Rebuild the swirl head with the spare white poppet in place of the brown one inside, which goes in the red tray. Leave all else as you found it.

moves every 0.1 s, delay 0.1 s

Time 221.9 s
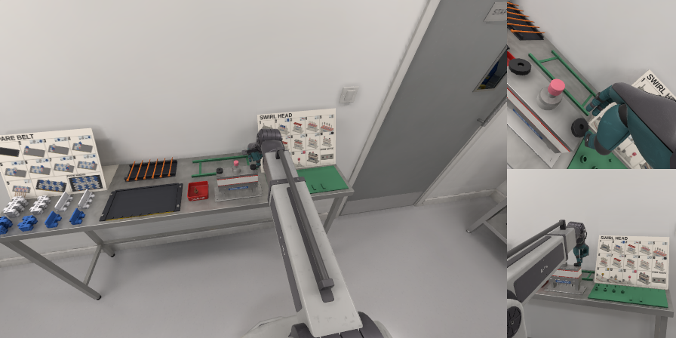C544 R501655426500600500465500594041t507518622i524574623m506574623r492531578l482532570e519608376 E488543

R501500490t507499501
R502500497t502504499
Rt500506499
hold
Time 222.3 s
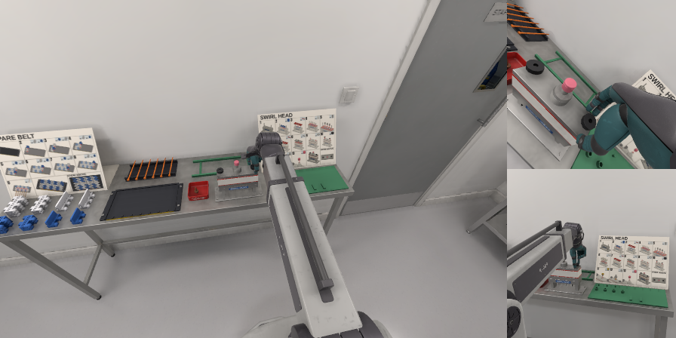C543 R502654423500600500465500594042t516517622i524574623m506574623r492531578l482532570e520608374 E488543

R500500501500497500500
R500500501500482500500
R501501501500466500500
R502501501500458500500
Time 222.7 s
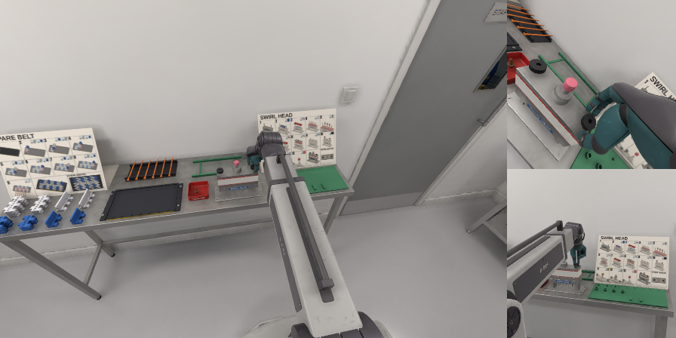C543 R502654423500600500450500587039t515520622i524574623m506574623r492531578l482532570e524608377 E488543

R501500501499456500500
R501500501499455501500
R501500501499457501500t500501500i500499500m500499500
R501500501500472501500t500505500i500496500m500495500
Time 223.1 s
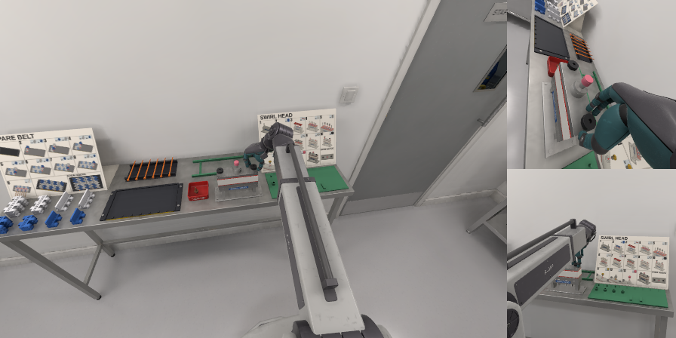C543 R502655423500600500409500541039t515520622i524574623m506574623r492531578l482532570e531608392 E488543

hold
Rt500505500i500496500m500495500
R501500501499500500500t500504500i500496500m500495500
Rt500504500i500496500m500495500
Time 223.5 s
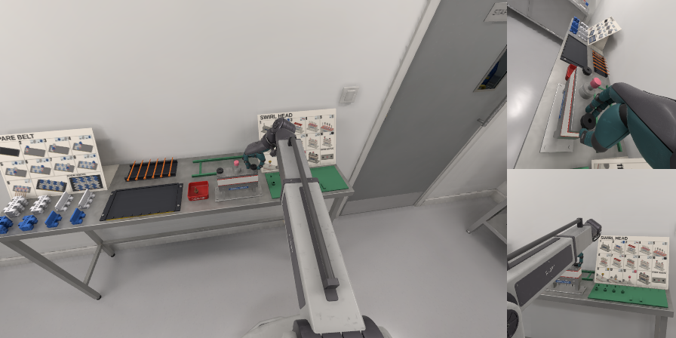C543 R502654423500600501403500525028t515526622i524569623m506568623r492531578l482532570e532608394 E488543

Rt500504500i500496500m500495500
Rt499500500i500496500m500501500
hold
Rt500509497i499497499m500494498r500500499l501500499
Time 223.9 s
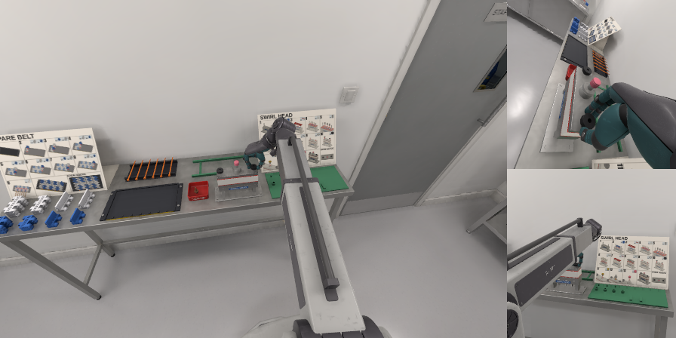C543 R502654423500600500403500525025t515527623i524566623m507567623r492531578l482532570e532608395 E488543

Rt502516495i498494498m499490497r500499496l501499496
Rt501511497i499496499m500494498l502499496
R500500501500504500500t501512497i499495499m500493498r500499496l502499496
R500500501500524500500t501514496i499494499m500492498r500499496l502500496
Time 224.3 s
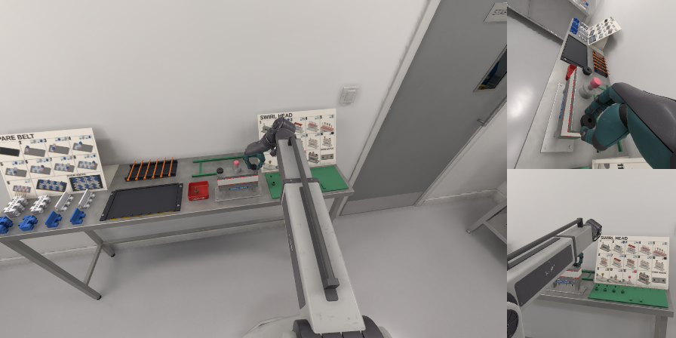C543 R502654423500600500403500525022t515528622i524565623m506566623r492530575l483531567e532608394 E488543

R500500500500546500500t501515495m499492497r500499496l501499496
R500500500500557500500t501517494i499493498m499492497r500499496l501499496
R500500500500560500500t502518494i499492498m499490496r500499496l500499496
R500500500501560499500t503520493i499491498m500489496r500499496
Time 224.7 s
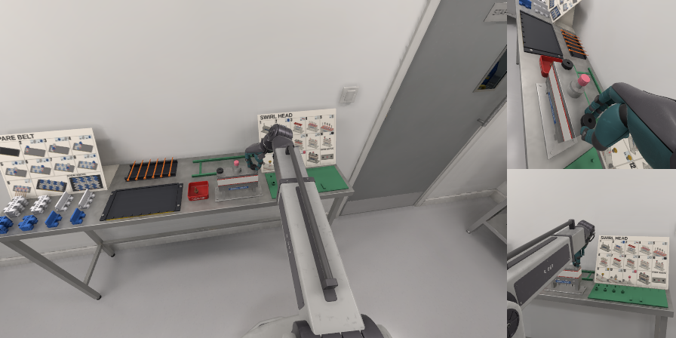C543 R502655423500600499438501578022t515529622i524565623m506566623r492529571l484530561e524608377 E488543

R500500500501560499500t503521493m500488496r500499496l500500498
R499500501501560499500i498490498r500499496l500501498
R499500501501560499500m499487495
R499500501500560499500
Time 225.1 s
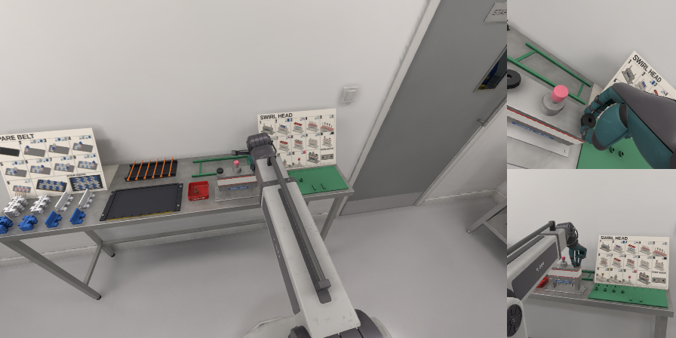C543 R502655423499600499519501598021t515530622i524565623m506566623r492528566l483531558e506608372 E488543

R500500501500560499500r500501498
R500500502500561499500
R500500502499561499500
R500501501499561499500i499490497r499501498
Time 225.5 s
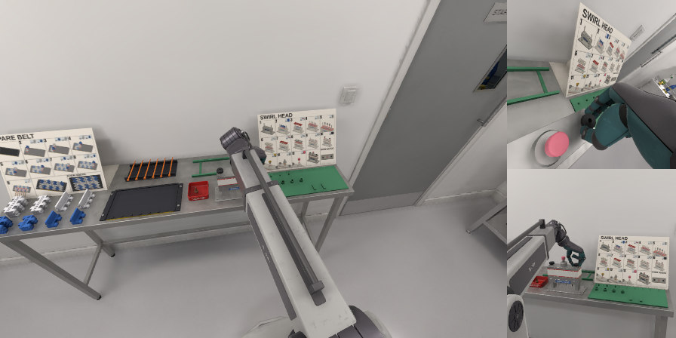C543 R502655423499600501592501540021t515530622i523565623m506566623r493528565l483531557e489608385 E488543

R500501501499557499500t501515495i499492498m500491497
R500500501499537499500t500505499i500498500m500497499r500500499
R500500501498515500500t500499500i499500500m500501500r500500501
Ri500501500
